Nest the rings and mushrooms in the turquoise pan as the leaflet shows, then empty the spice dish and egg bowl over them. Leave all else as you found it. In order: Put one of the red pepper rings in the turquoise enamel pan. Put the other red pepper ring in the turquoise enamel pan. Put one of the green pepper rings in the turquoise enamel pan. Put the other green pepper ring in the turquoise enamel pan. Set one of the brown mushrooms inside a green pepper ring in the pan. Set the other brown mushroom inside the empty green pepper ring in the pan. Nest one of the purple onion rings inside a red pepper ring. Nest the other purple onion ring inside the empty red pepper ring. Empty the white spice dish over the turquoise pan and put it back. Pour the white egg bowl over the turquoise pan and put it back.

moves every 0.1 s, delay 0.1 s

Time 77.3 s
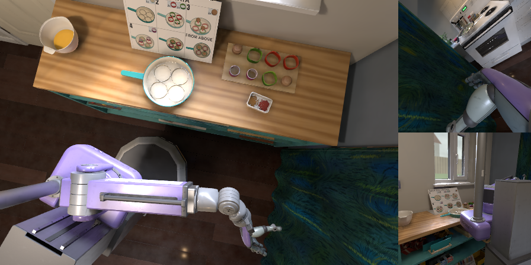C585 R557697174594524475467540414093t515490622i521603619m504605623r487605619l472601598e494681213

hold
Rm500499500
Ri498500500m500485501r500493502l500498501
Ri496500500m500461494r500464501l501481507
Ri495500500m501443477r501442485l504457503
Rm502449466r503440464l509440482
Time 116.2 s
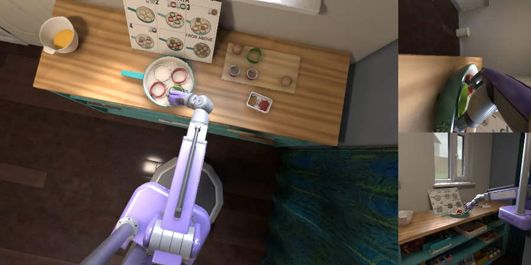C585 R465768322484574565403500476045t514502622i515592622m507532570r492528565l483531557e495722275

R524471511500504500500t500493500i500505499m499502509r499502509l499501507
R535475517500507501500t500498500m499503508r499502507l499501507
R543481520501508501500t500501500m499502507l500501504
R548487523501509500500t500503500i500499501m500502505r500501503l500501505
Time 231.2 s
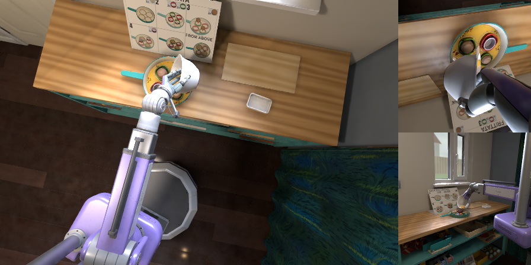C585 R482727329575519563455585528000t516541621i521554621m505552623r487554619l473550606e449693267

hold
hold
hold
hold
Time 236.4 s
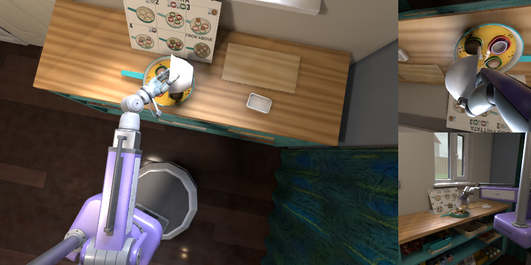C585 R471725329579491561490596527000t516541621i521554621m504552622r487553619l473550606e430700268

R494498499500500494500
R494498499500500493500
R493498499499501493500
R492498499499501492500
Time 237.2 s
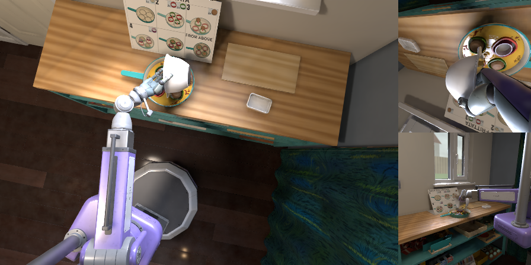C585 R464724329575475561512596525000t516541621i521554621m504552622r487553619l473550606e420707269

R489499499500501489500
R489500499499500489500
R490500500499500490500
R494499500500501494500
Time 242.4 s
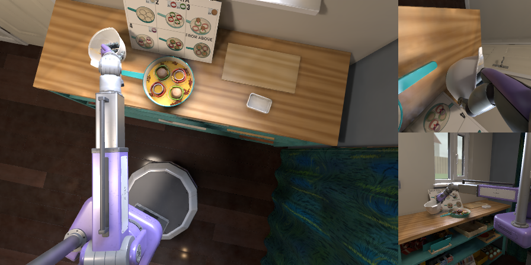C585 R404739362536569563407528522000t516541621i521555621m505552622r488551619l473550606e414694301

R447502519501497505500
R447502519500498505500
R448502518500498505500
R448503519501498505500
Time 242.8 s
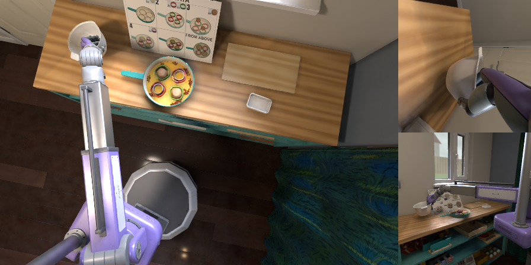C585 R381741370529572564404521520000t516541621i521555621m504552623r488551619l473550606e397696310

R446504519501498505500
R447505519501498505500
R448508518500498505500
R451512517500498505500
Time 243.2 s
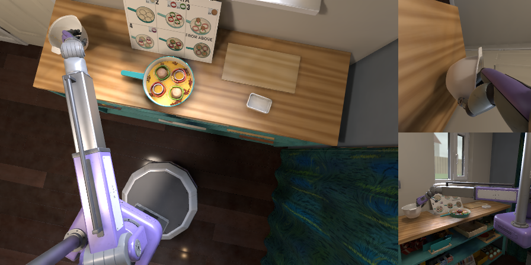C585 R358743378523573564403515518000t516541621i521555621m504552623r488551619l473550606e381699319

R463521513501499504500
R478528508501499503500
R492526502
R499520499
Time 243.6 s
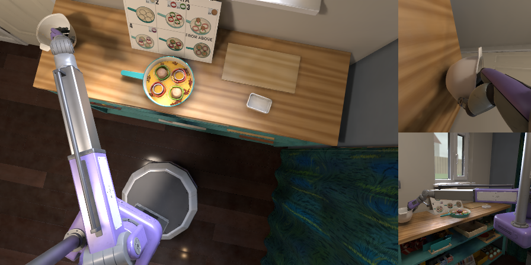C585 R342752384519574564402511516000t516541621i521555621m504552623r488551619l473550606e369707326

R501514498
R501511499
R501506500
hold
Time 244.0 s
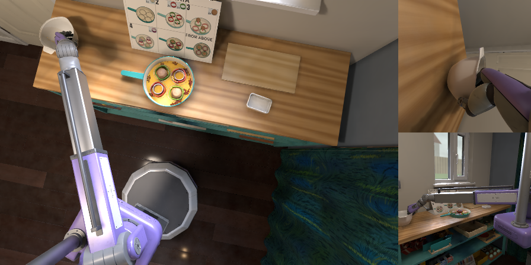C585 R342759384518574565402510516000t516541621i521555621m504551622r488550618l473550606e368714326

hold
hold
hold
R501500499t500528485i499488496m501489494r500499499
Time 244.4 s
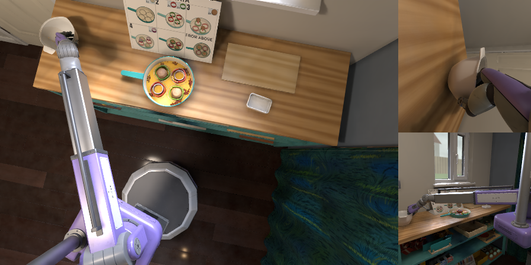C585 R342759384518574565402510516000t516541621i521555621m504551622r488549618l473550606e369714326

Rt499512495i500495499m500495498r500499500
R501499500t500499500i501500500m501500500r500501500
R500498500i501502500m502501500l500501500
R501497500t500500499i500502500m500502500
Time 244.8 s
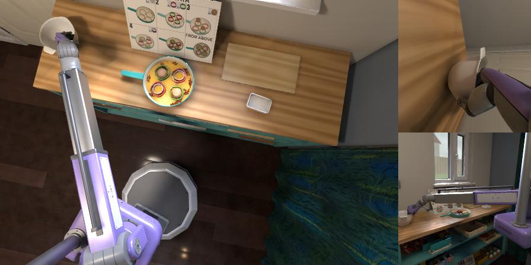C585 R342759384518574565402510516000t516539622i521555621m504551622r488550618l473550606e368714326

R501495499m500502500r500502500l500502500
R501487499t500499499i500503500m500502500r500503500l500503501
R500478497t499494500i500509501m500508500r500507500l500507501
R499468493t499488500i500514501m500511500r500515501l500510501
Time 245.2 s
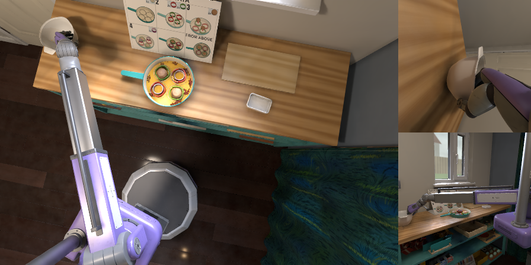C585 R342757384518574565402510516002t516538621i521558622m504554623r488552618l473552606e369712326

R498462487t499488501i500516501m500511500r500512501l500517501
R497458480t500488500i500516500m500513500r500513501
R495460473t500489500i500514500m500513500r500510500l500517499
R494465468t500489500i500513500m500514500r500511500l501511499
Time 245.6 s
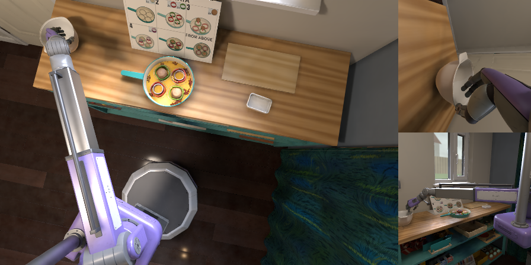C585 R341743380518574565402510516031t515525622i521576623m504567623r488567619l473568608e368700322

R494471467t500489500i500512499m500512500r500513500l500511498
R496479472t500492500i500508499m500509500r500512500l500508498
R496486481t500495500i500503499l499507498
R498494490
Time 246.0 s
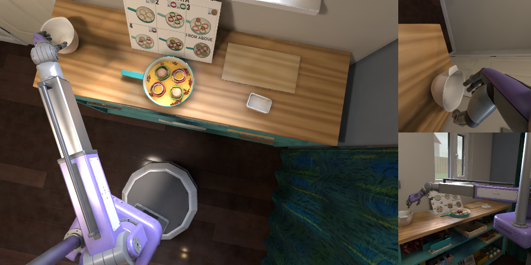C585 R339731367518574565402510516060t515512622i521591622m504583623r488582619l473582606e367689309

Ri500498500
Ri500498501
Ri500497501
Ri500497501
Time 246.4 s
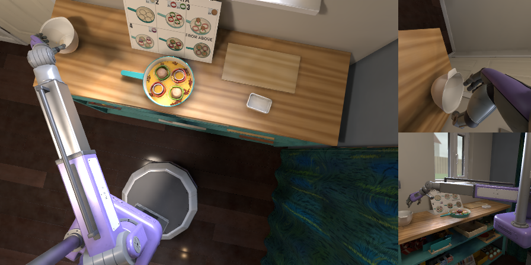C585 R338730365518574565402510516062t515510622i521590622m504585623r488585619l472586605e366688307

Ri500497500
Ri500497500
hold
hold
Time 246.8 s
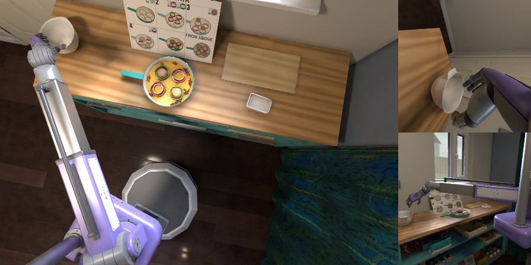C585 R338730365518574565402510516061t515510622i521586623m504585623r488585619l472586605e366688307

hold
hold
hold
hold
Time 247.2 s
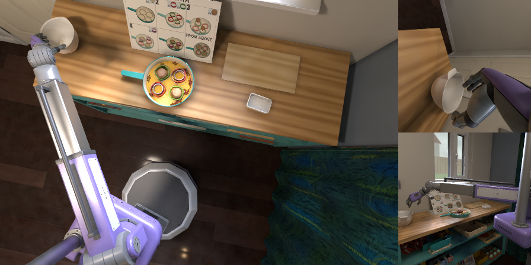C585 R338730365518574565402510516060t515510622i521585623m504585623r488585619l472586605e366688307

hold
hold
hold
hold
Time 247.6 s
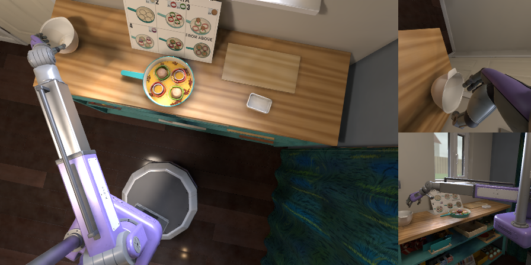C585 R338730365518574565402510516060t515510622i521585623m504585623r488585619l472586605e366688307

done
